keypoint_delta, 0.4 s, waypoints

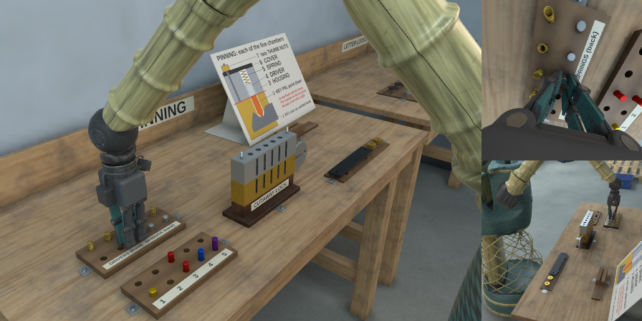R -229 529 694, 1 100 0, 76 -1 -65, 12. Camera 564, 0 46 89, 100 1 0

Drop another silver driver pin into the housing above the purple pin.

R501494501503501495496501501
